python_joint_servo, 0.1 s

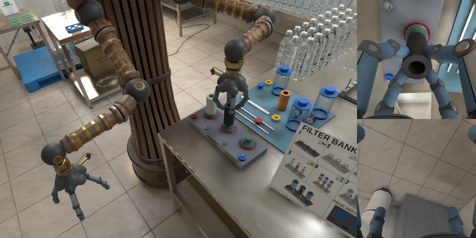R joints -16 58 89 88 -57 -89 -62, 625 -553 -7, 0 0 -100, 99 -17 0, 195, tips 0 -110 179, 109 0 179, 0 109 179, -109 0 179. L joints 48 76 -88 110 77 -96 33, 645 193 186, 0 0 -100, -89 46 0, 42, tips 0 31 178, 30 0 178, 0 -31 178, -31 0 178. Torso joints 446. Base. Camera 1322 -324 924, -68 26 -69, 43 90 -8
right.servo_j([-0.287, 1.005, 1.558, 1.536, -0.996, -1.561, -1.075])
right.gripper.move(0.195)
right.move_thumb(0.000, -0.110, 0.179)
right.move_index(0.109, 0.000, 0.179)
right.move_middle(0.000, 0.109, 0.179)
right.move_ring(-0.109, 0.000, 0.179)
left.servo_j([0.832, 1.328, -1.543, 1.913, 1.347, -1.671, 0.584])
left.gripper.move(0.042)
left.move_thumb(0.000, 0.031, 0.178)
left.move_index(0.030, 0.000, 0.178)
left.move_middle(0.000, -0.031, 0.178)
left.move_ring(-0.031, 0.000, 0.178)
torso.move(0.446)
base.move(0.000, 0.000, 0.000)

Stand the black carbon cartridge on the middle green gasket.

left.servo_j([0.833, 1.310, -1.561, 1.905, 1.324, -1.658, 0.578])
left.gripper.move(0.027)
left.move_thumb(0.000, 0.019, 0.173)
left.move_index(0.013, -0.001, 0.170)
left.move_middle(-0.001, -0.013, 0.170)
left.move_ring(-0.014, 0.002, 0.170)
